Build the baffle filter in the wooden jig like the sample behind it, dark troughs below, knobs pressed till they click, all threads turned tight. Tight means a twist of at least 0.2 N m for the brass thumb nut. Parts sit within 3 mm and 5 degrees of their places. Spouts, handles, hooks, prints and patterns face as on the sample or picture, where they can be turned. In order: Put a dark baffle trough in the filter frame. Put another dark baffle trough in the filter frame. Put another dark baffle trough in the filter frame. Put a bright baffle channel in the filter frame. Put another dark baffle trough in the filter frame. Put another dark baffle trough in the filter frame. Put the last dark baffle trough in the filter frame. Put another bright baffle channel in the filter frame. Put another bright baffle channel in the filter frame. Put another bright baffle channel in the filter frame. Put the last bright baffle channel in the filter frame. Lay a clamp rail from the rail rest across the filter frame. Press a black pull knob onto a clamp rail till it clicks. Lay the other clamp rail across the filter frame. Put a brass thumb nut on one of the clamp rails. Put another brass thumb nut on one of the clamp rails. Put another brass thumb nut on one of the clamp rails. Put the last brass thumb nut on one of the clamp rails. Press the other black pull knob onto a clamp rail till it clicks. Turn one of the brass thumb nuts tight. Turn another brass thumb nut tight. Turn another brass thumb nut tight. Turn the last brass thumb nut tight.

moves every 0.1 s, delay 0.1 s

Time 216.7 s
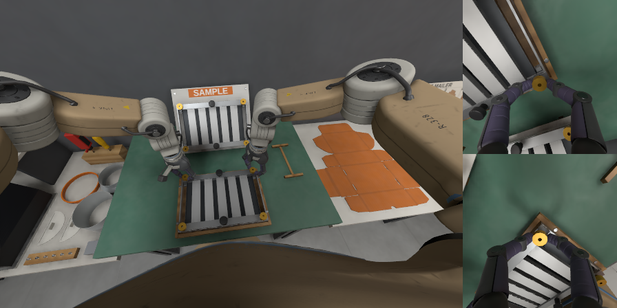C553 R524637332500600500562500421020t500482645i500518646e568542316 L455637323500600500409500541019t500518646i500482646e419536296

R500499499500561500500e500507499 L500498498500561500500
R500499499500560500500 L500498498500560500500e506497500
R500498499500561500500e499502500 L500498498500561500500e501503500
R500498499500560500500e498498500 L500498499500560500500e501502500
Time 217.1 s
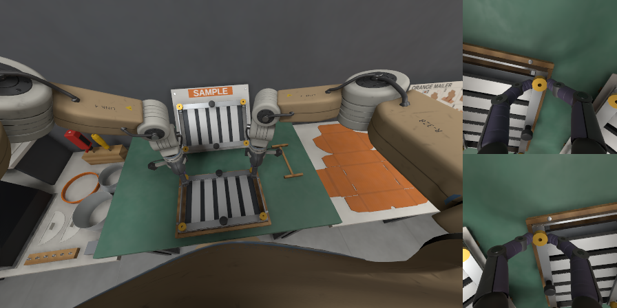C553 R523637332500600500480500402020t500482645i500518646e569545316 L455637323500600500472500596019t500518646i500482646e422532297

R500498499500560500500e497497500 L500498499500560500500e502500500
R500498499500562500500e498500500 L500498499501562500500e501501500
R501498499500562500500e498502500 L500498499501562500500e499502500
R501498499500562500500e499502500 L500498499500562500500e500503501
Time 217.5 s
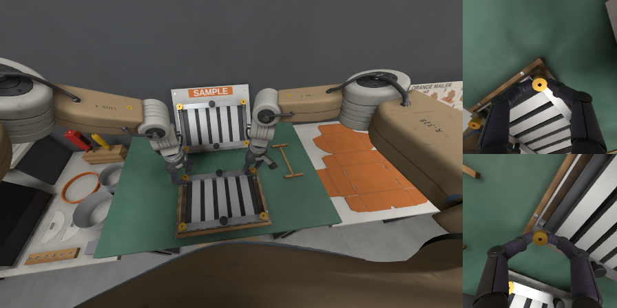C553 R523638332500600500413500450020t500482645i500518646e569545316 L455638323500600500554500584019t500518646i500482646e422532297

R500498499500562500500e498500500 L500498499500561500500
R500498499500561500500e498501500 L500498499500561500500e502501501
R501498499500561500500e498500500 L500498499501561500500e500502500
R501498499500561500500e499500500 L500498499500561500500e501502501
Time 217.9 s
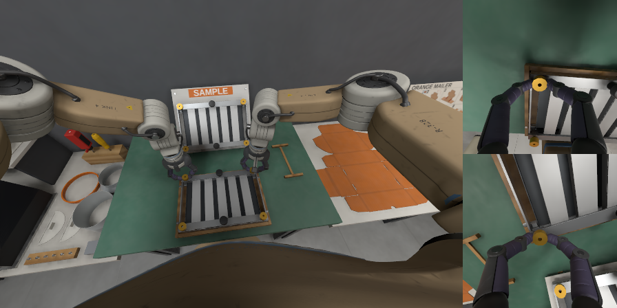C553 R524638332500600500403500524020t500482645i500518646e569545316 L455638323500600500597500524019t500518646i500482646e422532297

R501498499500561500500e499500500 L500498499500561500500
R501498499500560500500 L500498499500560500500
R501498499500553500500 L500498499500553500500
R501499499500542500500 L500498499500542500500
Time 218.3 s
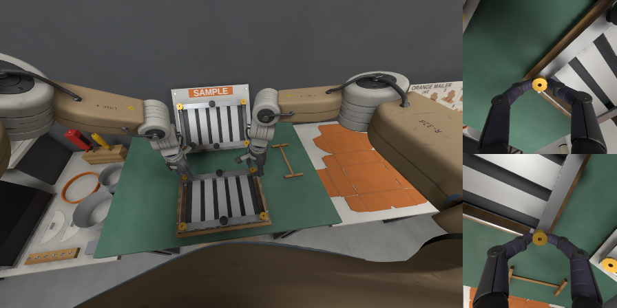C553 R524638332500600500465500594020t500482645i500518646e569546316 L455638323500600500574500433019t500518646i500482646e424530297

R501498499500526500500e499502500 L500498499500526500500
hold
hold
hold
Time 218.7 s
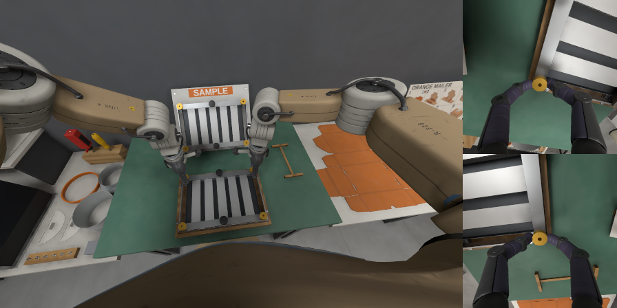C553 R524637332500600500505500600020t500482646i500518646e570548315 L455638323500600500542500409019t500518646i500482646e426528297

Rt500508497i500487496 Lt500491497i500513495
R501498499500498500500t500501500i500499500 L500498499500499500500t500499500i500501500
R500498499500497500500t500498500i500502500 L500498499500497500500t500502500i500498500
R500499499500493500500t500496500i500504500 L500498499500493500500t500504500i500496500
R500499498500481500500t500495500i500506500 L500499499500482500500t500506500i500493500
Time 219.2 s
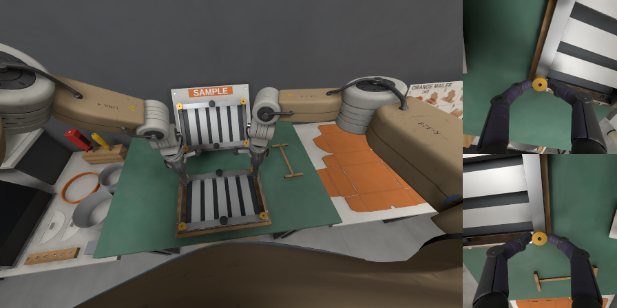C553 R524637332500600500502500600024t500479646i500520646e570548315 L455637323500600499545500411023t500520646i500480647e425528297

R500498498501467500500t500495500 L500499498500469500500t500506500
R500498498501454500500 L500499498500456500500t500504500i500496500
R500499498500444500500e495488501 L500499498501447500500t500501500
R500499499500440500500i500501500 L500499499501443500500
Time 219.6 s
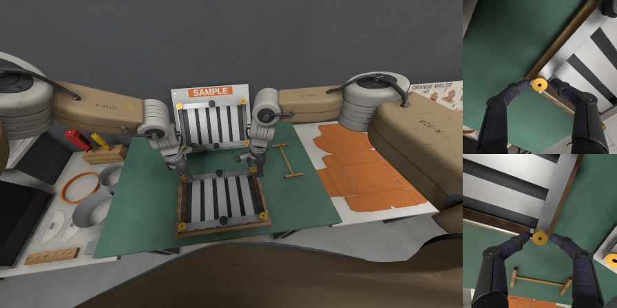C553 R524637332500600500452500588034t500474646i500525646e569546316 L455637323500600499582500443035t500526646i500474647e423530297

R500498499500440500500 L500499498500442500500
R500498498500441500500 L500499498500443500500
R500498498500440500500e492486501 L500498498500442500500
R500499499500439500500 L500498499500442500500
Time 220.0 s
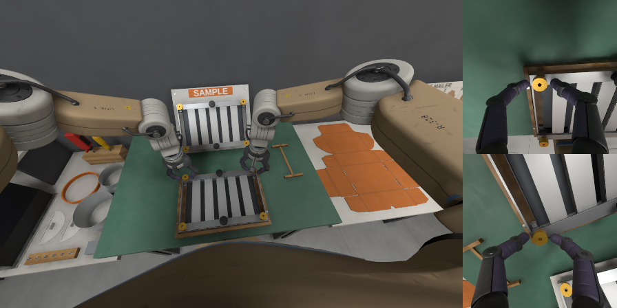C553 R524638332500600500402500522035t500474646i500526646e568541316 L455638323500600500598500521035t500526646i500474647e419536296

R500498499500440500500 L500499498500443500500
R500498499500440500500 L500499499500443500500
R501499498500439500500 L500499499500442500500
R501499499500440500500 L500499498500442500500
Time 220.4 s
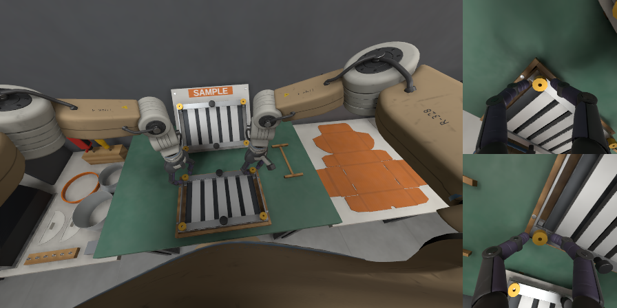C553 R524638332500600500419500441035t500474646i500526646e565535316 L455638323501600500552500585035t500526646i500474647e417541296

R500498499500439500500 L501499498500442500500
R500498499500440500500e497498500 L500498499500443500500e503504501
R500498499500439500500 L500498499500441500500
R501499498500439500500e499501500 L500498499500441500500e504498502
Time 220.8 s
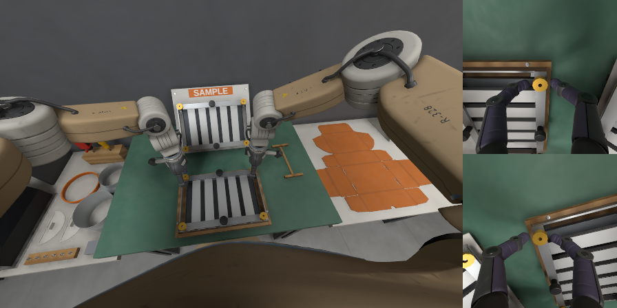C553 R524638332500600500492500400035t500474646i500526646e563532316 L455638323500600500473500596035t500526646i500474647e416545295

R501499498500440500500e500502501 L500499498500443500500
R500499498500439501500e501503500 L500498498500442500500e504499502
R500498499500440500500e499501500 L500499498500443500500e503500501
R500498499501440500500e499501500 L500498499500442500500e503499501
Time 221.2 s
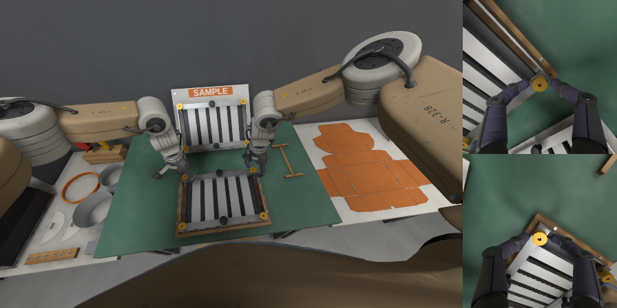C553 R524638332500600500571500429035t500474646i500526646e563532316 L455638323500600500411500545035t500526646i500474647e416545295

R500499499500440500500e499502500 L500499499500442500500e504500501
R501499499500441500500e499500500 L500498499500443500500e502501500
R501499499500440500500t500505500i500495500e499501500 L500499498500443500500t500495500i500505500e503500501
R501498499500439501500e501501500 L500499498500442500500
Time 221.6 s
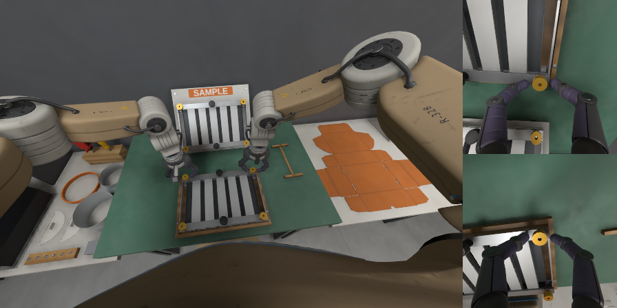C553 R524638332500600500600500507035t500474646i500525646e563532316 L455637323500600500406500466035t500526646i500474647e416545295

R500498499500442501500t500505500i500495500 L501498499500444500500t500495500i500505500e502500500
R500499498500449500500t500505500i500495500e495495500 L500499498500451500500t500495500i500505500
R500498499501457500500t500505500i500495500 L500498499501459500500t500495500i500505500e503498501
R500499499500474500500t500499500i500495500 L500499498500475500500t500499500i500505500
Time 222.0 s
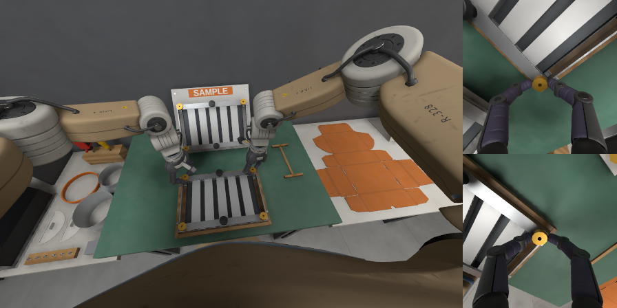C553 R524638332500600500567500575023t500480646i500520647e562531316 L455638323500600500454500411023t500520646i500480647e416545295

R501499499500493500500t500508497i500488496 L500498499500493500500t500492497i500513496
R500499499500514500500t500524488i500466482 L500499499500514500500t500476488i500535481e504494502
R500499498500532500500t500538477i500452464 L500499499500531500500t500463477i500550463
R500498499500547500500t500539474i500449458 L500498498500544500500t500461474i500552458
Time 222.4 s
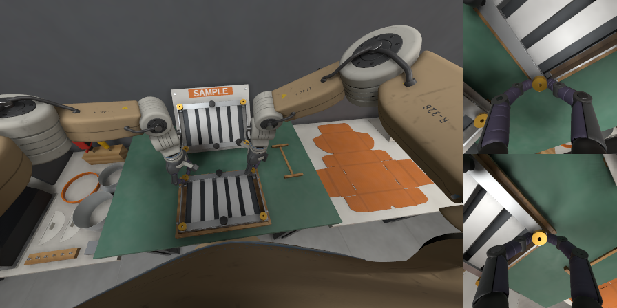C553 R524638332500600500565500576019t500481645i500517646e562530315 L455638323500600500455500411019t500518646i500482646e417544295

R500498499500556500500t500539475i500449459 L500498499500553499500
R500498499500559500500 L500498499500556500500t500462475
R501497499500560500500t500538476 L501497499500558500500
R501498499500560500500 L501498499500558500500
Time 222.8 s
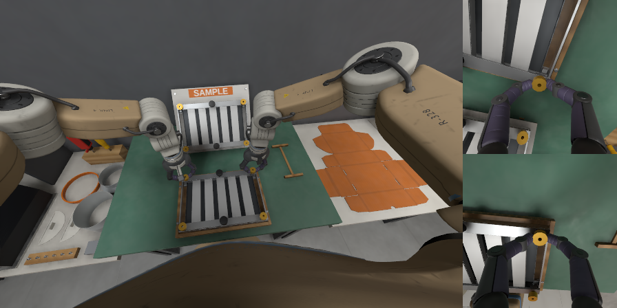C553 R524638332500600500600500507018t500483645i500517646e565535316 L455638323500600500406500465017t500517645i500482646e418541296

R501498499500560499500 L501498499500558500500
R501497499500560499500e500508500 L501497498500558500500e509487502
R501498499500561500500 L501497498500559500500
R501498499501560500500 L501498498500557500500
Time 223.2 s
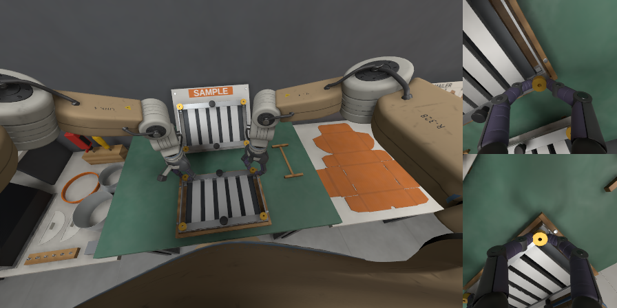C553 R524638332500600499571499430018t500483645i500517646e567540316 L455638323500600500411500545017t500517645i500482646e420536296

R501498499500561500500 L501498498501557500500
R501497499500561500500 L500497498501559500500e504495500
R501497499500561500500e500508499 L500498498500559500500e500502499
R501498499500560499500e496500500 L500498498500558501500e501505501
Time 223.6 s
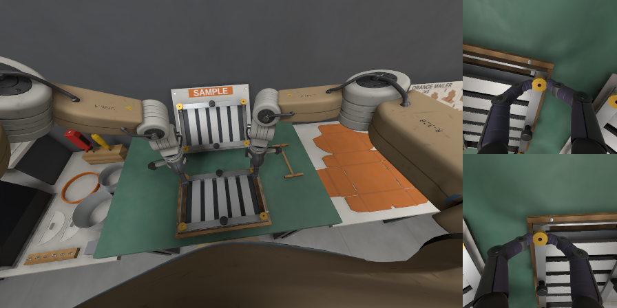C553 R524638332499600500493500400018t500483645i500517646e569545315 L455638323501600500473500596017t500517645i500482646e422532297

R501498498500560499500 L500498498500557500500e501501501
R501497498500561500500e499498500 L500498498500558500500e500501499
R501498498500559500500e499498500 L500497498501557500500e501501500
R501498499500559500500e498498500 L500498498501557500500e501501500
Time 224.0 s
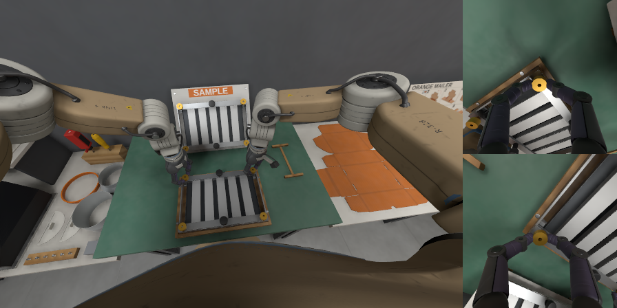C553 R524638332500600500426500432018t500483645i500517646e569546315 L455638323500600499543500590017t500517645i500482646e422532297

R500497498500561500500e498499500 L499498498500558500500e501501500
R501497498500562500500e499499500 L499497498500558500500e500501499
R500498499500559500500e497499500 L499497498500556500500e502500499
R500498499500553500500 L499498498501551500500e501500500
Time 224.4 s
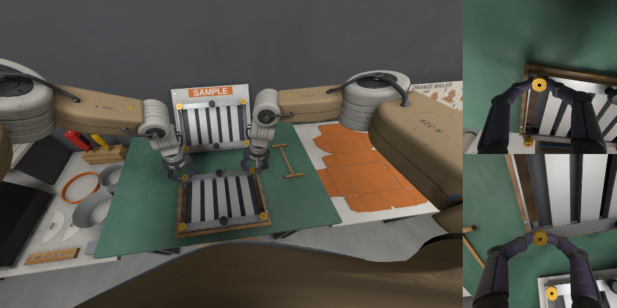C553 R524638332500600500402500521018t500483645i500517646e569545315 L455638323500600499598500521017t500517645i500482646e422532296

R499497497500542500500 L499498499501540500500
R499497497500525500500 L500497499500524500500
hold
R495498494499502501500
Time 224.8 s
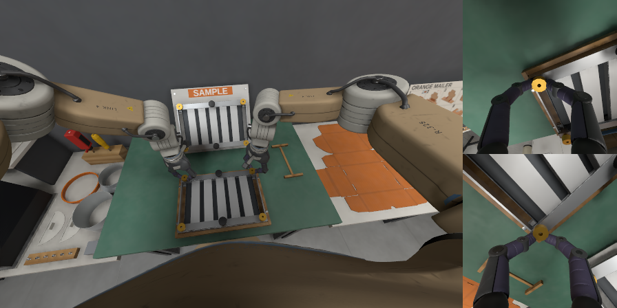C553 R525638333501600501424500565004t500490642i500511644e570547315 L454638323499600499597500474017t500516645i500482646e422532296

R490497490t500525483i500462468
Ri500463470 Lt500463477
Rt500483506i500519507 L501497500501502499500e500504501
Rt500479506i500524507 L501497500501510499500e498507501
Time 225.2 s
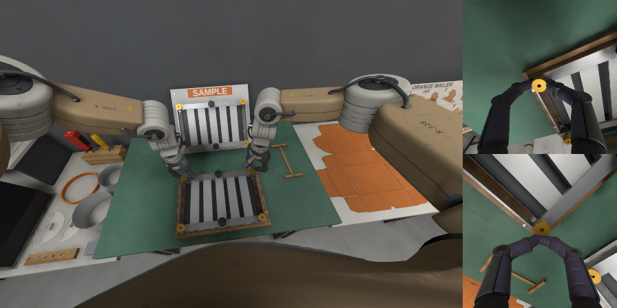C554 R525638333501600501426500567000t500494641i500502640e570547315 L454638322499600499597501474017t500516645i500482646e421531296

R490499491499497501500t500481504i500525506 L501497500501519499500
R489499492499495502500i500528506 L501498500500524499500
R488499492499493502500i500530506 L501498500500524499500
R487499493499490502500t500499500i500534506 L501497500500516499500
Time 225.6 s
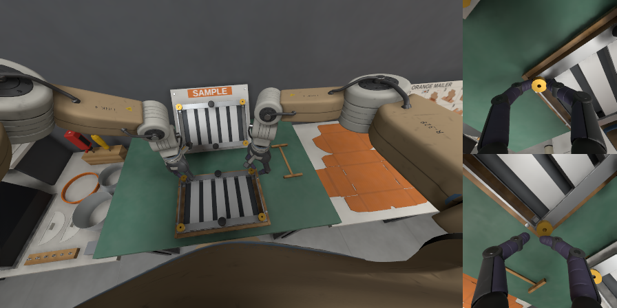C553 R526638333501600501425500566016t500475646i500507641e570547315 L454638323499600499589501455017t500516645i500482646e420532296

R487499493499487502500t500504500i500514507 L501497500501507499500
R496499496500484499500i500503501
R500499498500482500500t500504500i500499499e496494501 Lt500467480i500548464
R501499499500484500500t500504500i500502498 L499498498t500464476i500551458
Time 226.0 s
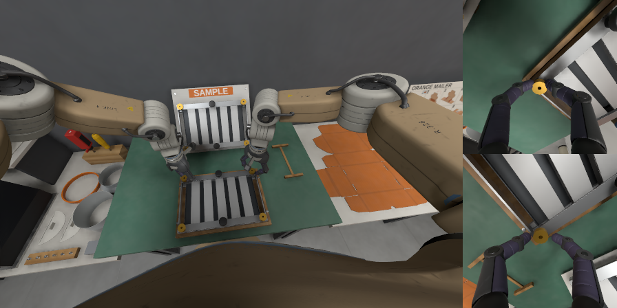C553 R524638332500600500413500550033t500477646i500527648e569546315 L455638323500600500581500442015t500516645i500483646e423532297

R501498499500487500500t500504500 Lt500464477
R500498499500492500500t500504500i500501500
R500498498500499500500t500504500
R500499498500512500500t500504500
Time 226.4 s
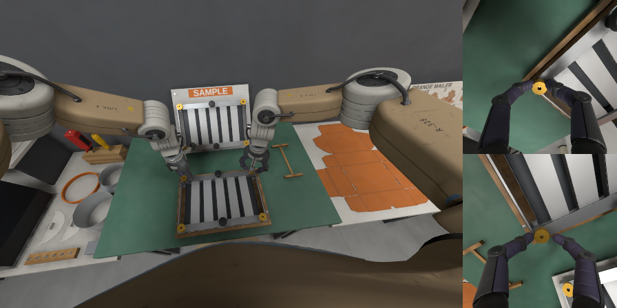C553 R524638332500600500407500536031t500482646i500530647e569544316 L455638323500600500582500442015t500515645i500483646e422531297

R500499498500524500500t500504500
R500499499500531500500t500503499i500493499
R499498499500529500500t500515493i500474492e497499500
R499499498500519500500t500529483i500456478
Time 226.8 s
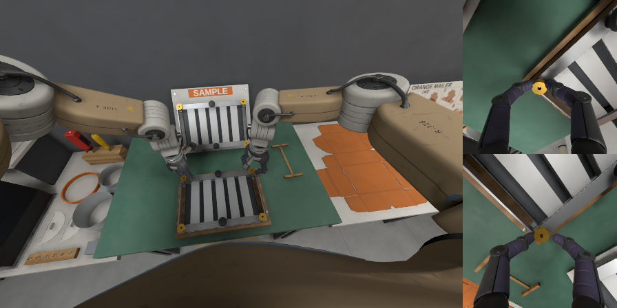C553 R524638332500600500424500565026t500485646i500527646e569546315 L455638323500600500582500442015t500515645i500483646e422531297

R497498498t500536474i500451466 Lt500466479i500549461
Rt500535475i500456469 Lt500471484i500544470
Rt500534477i500458470 Lt500476488i500538477
Rt500526483i500466475 Lt500480491i500533482
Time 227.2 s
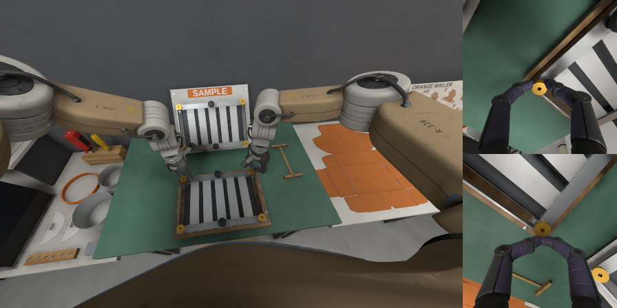C554 R525639332501600500432500574000t500499639i500506638e569546315 L455638323500600501582500442010t500513644i500486645e421531296

Rt500516491i500476486 Lt500482490i500529482
R490496492500498501500t500494502i500499501 Lt500480489i500528481
R490497492500496501500t500477505i500518507 Lt500477485i500533476
R490497492500494501500t500474506i500522507 Lt500505505i500494506
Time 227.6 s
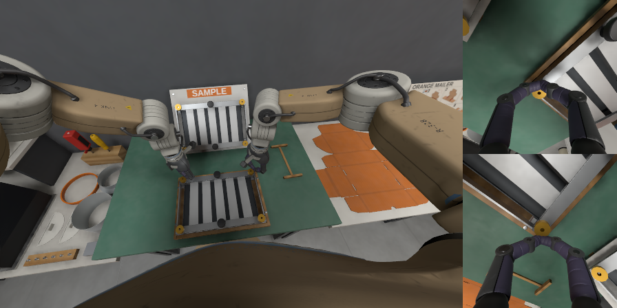C554 R524638332500600500432500573000t500496641i500505640e568545314 L455638324501600501582500442000t500505641i500497641e420531295

R491498492499491501500t500475505i500525507 L492501490498500501500
R490498493499488501500t500501501i500508506 Lt500502503i500496505
R497499497500484500500t500505500i500502501 L491503491t500503501i500498504
R500498499500483500500i500499499 Lt500502500i500499503
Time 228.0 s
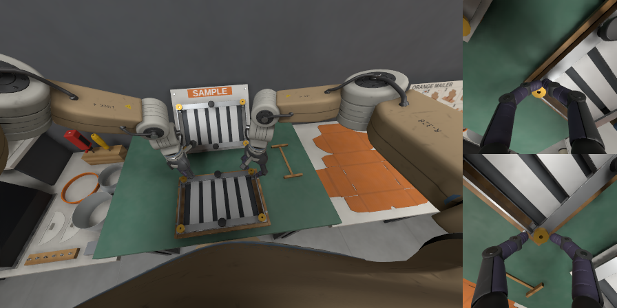C554 R523638331500600500423500563032t500475647i500524648e567545315 L456637325502600502581499442000t500511646i500497644e421531296

R501499499500484500500t500506500 Lt500492497i500503499
R500498498500487500500t500506500e497496501 Lt500475487i500524484
R499498498500493500500t500506500 Lt500464476i500539466
Rt500506500 Lt500462471i500543458
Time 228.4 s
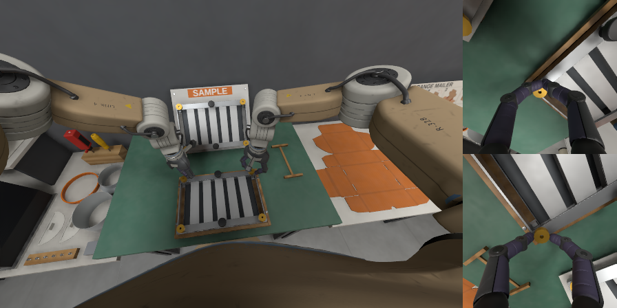C554 R523638331500600499411500546024t500483646i500524647e567543315 L456636325501600502582500442000t500509645i500498643e421530296

Rt500503499i500497500 Li500543459
Rt500514493i500480493 L499498498500500500500t500464472
Rt500525486i500464483
Rt500531480i500457473
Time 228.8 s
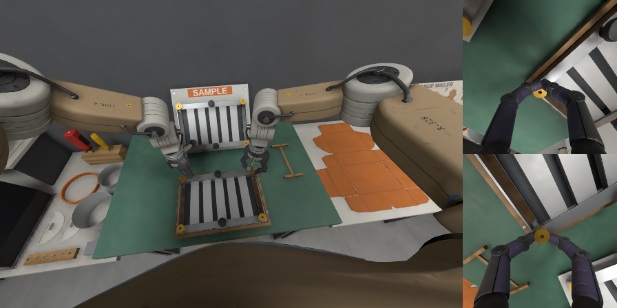C553 R523638331500600500411500546018t500486646i500521646e568543315 L456636325501600502582500442000t500508645i500499643e422530296

Rt500530481i500458474 Lt500464473
Rt500531481i500457474
Rt500528484i500461478
Rt500513495i500481493 Lt500471479i500536469
Rt500499500i500500501 Lt500491493i500511491
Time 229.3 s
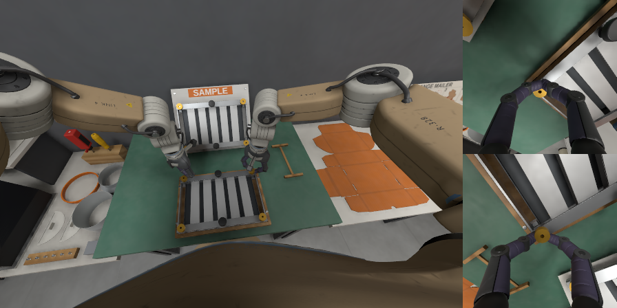C553 R524638332500600500411500546016t500487645i500520645e568543316 L456636325501600502582500442000t500508645i500499643e422530296

Rt500497500i500502500 Lt500514501i500482503
Rt500496499i500504499 Lt500519501i500474504
Rt500489500i500508500 Lt500517502
Rt500487500i500509500 Li500480503
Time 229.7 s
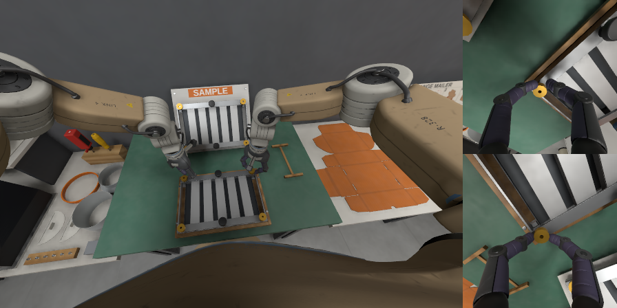C553 R523638332500600500411500546024t500482645i500523645e568543316 L456636325501600501582500442022t500522645i500483645e423530297

Rt500491501i500504501 Li500493501
Rt500498500i500500501 Li500498500
Li500501500
Rt500501500
Ri500499500
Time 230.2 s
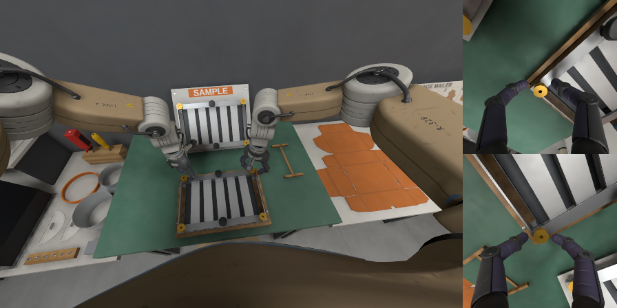C553 R524638332500600499411500546038t500473646i500527647e568543316 L456636326501600501582500442038t500527646i500473646e423531297

hold
R500499499500499500500
hold
R500498498500495500500
R499498497500490500500
R498498497500486500500
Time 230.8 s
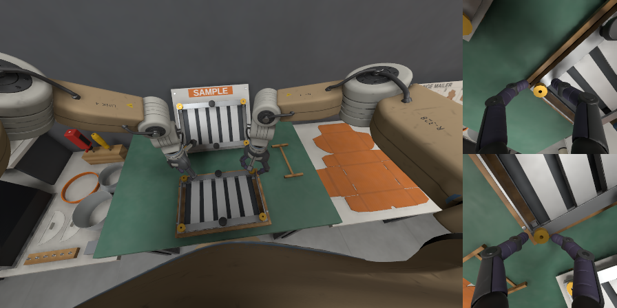C553 R524638332500600499409500541038t500473646i500527647e568543316 L456636326501600501582500442038t500527646i500473646e423531297

R498498497501484500500
R498498498501483500500 L499499498500498500500
R498498498500485500500 L499500497500496500500
R499498498500489500500 L497500495500493500500
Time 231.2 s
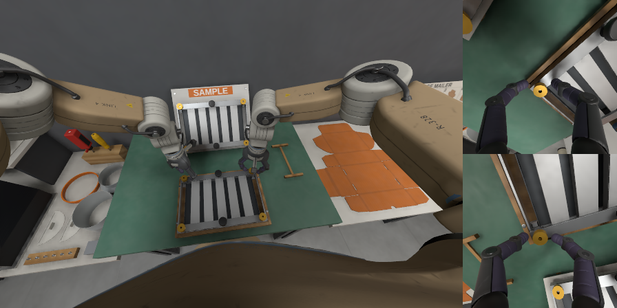C553 R523638331500600500402500520038t500473646i500527647e567542316 L456636325501600501583500444038t500527646i500473646e423531297

R500498498500494500500 L496501493500489501500
L495501492499486501500
L496501492499486501500
L496501494499488500500
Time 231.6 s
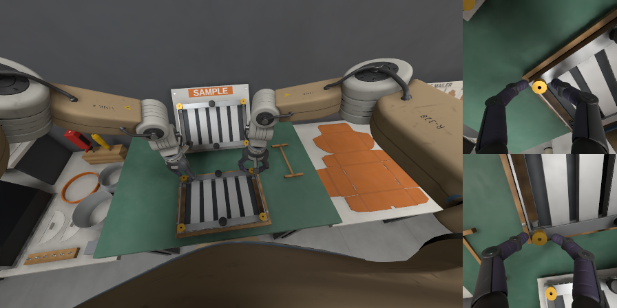C553 R522637331500600500401500512038t500473646i500527647e567541316 L455637323500600501590500457038t500527646i500473646e421532297

L497501495499492500500
L498500496500495500500
hold
hold
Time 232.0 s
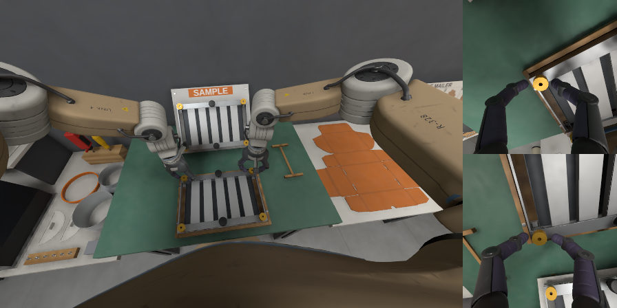C553 R522637331500600500401500512038t500473646i500527647e567541316 L454638322500600500595500467038t500527646i500473646e419533296

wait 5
R500499499t500505500i500495500 L501498499t500495500i500505500
L501498500
R501500499t500505500i500495500 L502498500i500505500
Rt500505500i500495500 L501498500t500496500i500505500
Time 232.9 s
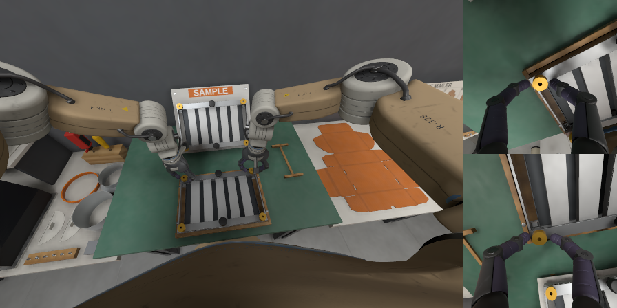C553 R522637331500600500401500512031t500476646i500524647e567541316 L454638322500600500595500467031t500524646i500476646e419533296

Rt500505500i500495500 Lt500496500i500505500
Rt500505500i500495500 Lt500496500i500505500
Rt500499500i500495500 Lt500501500i500505500
Rt500513495i500481492 Lt500493498i500510497
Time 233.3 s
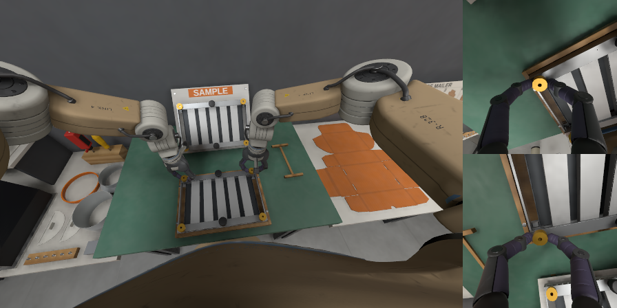C553 R523638331500600500401500512022t500480646i500519647e567541316 L454638322500600500595500467023t500521646i500481647e420533297

Rt500526487i500463479 Lt500479491i500529486
Rt500536479i500453466 Lt500467482i500543471
Ri500454467 L501498499t500465479i500546467
Ri500453467 Li500547467
R500498499501500500500 L500498499500501500500t500466480
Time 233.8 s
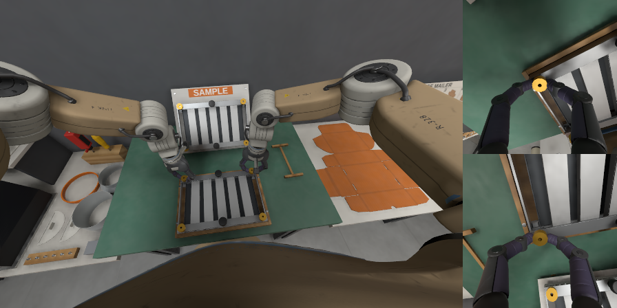C553 R523638331500600500401500512018t500483645i500517646e567541316 L454638322500600500594500467018t500517645i500483646e420533296

R500498499501503500500 L500498499500504500500
R500498499500507500500 L500498499500507500500
R500498499500510500500 L500498499500509500500
R500498499500510500500 L500498499500510500500
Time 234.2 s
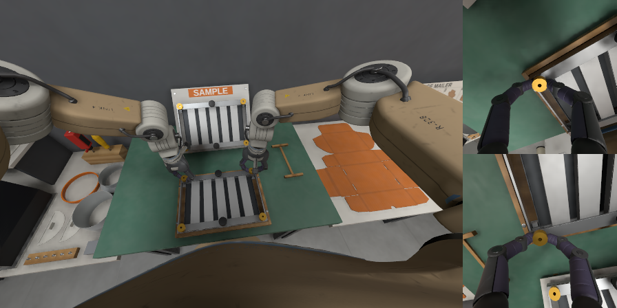C553 R523638331500600500402500518018t500483645i500517646e567542316 L454638322500600500592500461018t500517645i500483646e420533297

R500498499500510500500 L500498499500510500500
R500498499500509500500 L500498499500509500500
R500498499500506500500 L500498499500506500500
hold
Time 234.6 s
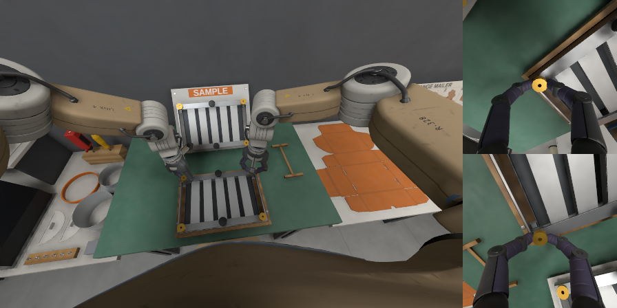C553 R523638331500600500405500530018t500483645i500517646e567543316 L454638322500600500587500450018t500517645i500483646e421532297

hold
Rt500527486i500462478 Lt500474487i500538478
Rt500510497i500485495 Lt500491497i500515495
Rt500499500i500501500 Lt500501500i500499500
Rt500497500i500503500 L500498498t500503500i500497500
Rt500496500i500504500 Lt500504500i500496500
Rt500493500i500508500 L500498498500501500500t500508500i500493500
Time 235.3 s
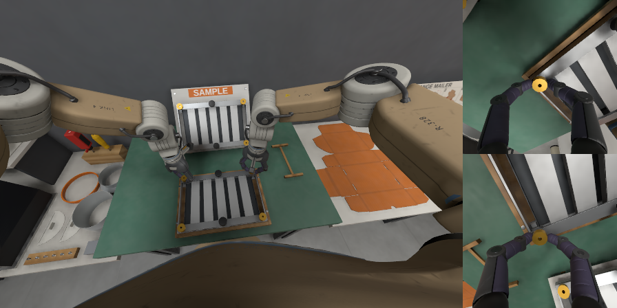C553 R523638331500600500405500531023t500480646i500520647e567543316 L454638322500600500586500449023t500520645i500480647e421532297

Rt500493500 Lt500506500i500493500
Rt500496500i500504500 L500499499i500496500
hold
Lt500500501
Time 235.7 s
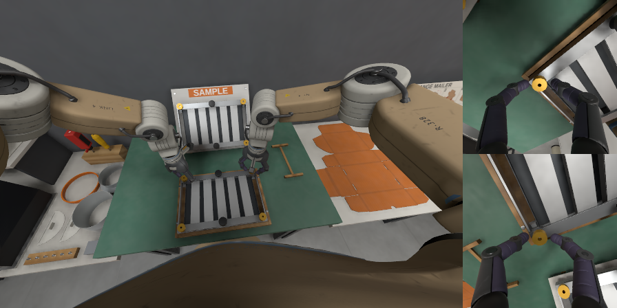C553 R523638331500600500405500532037t500473646i500527647e567543316 L454638322500600500586500448036t500527645i500474647e421532297

R500498498
R500497498 L500497498
R500495499t500494500i500506500 L500495498t500506500i500494500
R501491499t500489500i500512500 L499491499t500512500i500488500
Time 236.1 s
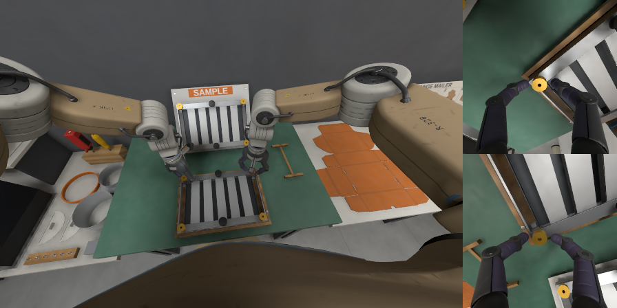C553 R523637331500600500405500532037t500473646i500527647e567543316 L454637322500600500586500448037t500527646i500473647e421532297

R502486498 L498486498
R510477495i500507500 L492477493500498500500i500493500
R519470492e520473501 L483470488500495500500
R532466488e532466498 L472466481500492500500
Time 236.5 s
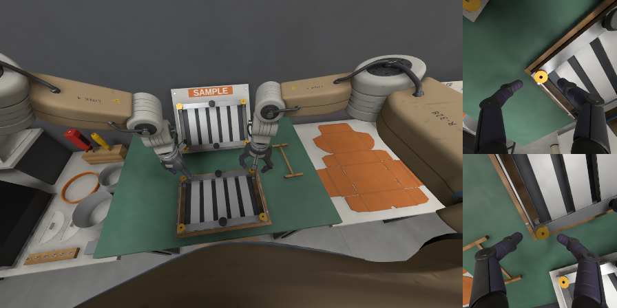C553 R525631330500600500405500532059t500462646i500537647e570539316 L452631321500600500587500450059t500538646i500463647e419527296

R539466485e536465494 L466467477500491500500
R537473486e534472492 L468473478500491500500
R530479489e527480492 L474480482499492500500
R518487493 L484488489
